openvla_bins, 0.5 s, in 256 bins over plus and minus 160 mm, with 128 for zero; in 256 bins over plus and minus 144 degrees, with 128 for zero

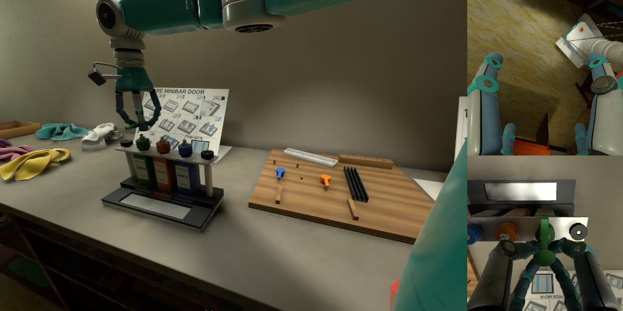R -232 -84 466, -1 92 39, -42 -36 83, 21, tips 0 -17 122, 16 0 123, 0 17 123, -18 0 122. L -403 -53 -151, 0 92 39, 70 -28 66, 126, tips 0 73 123, 73 0 123, 0 -73 123, -73 0 123. Base. Head -46 23. Camera 1110, 0 -92 -39

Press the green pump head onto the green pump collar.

125 134 124 128 128 128 12 128 128 128 128 128 128 128 128 128 128 128 128 128 128 128 128 128 128 255 128 128 128 128 128 128 128 128 128 128 128 128 128 128 128 128 128
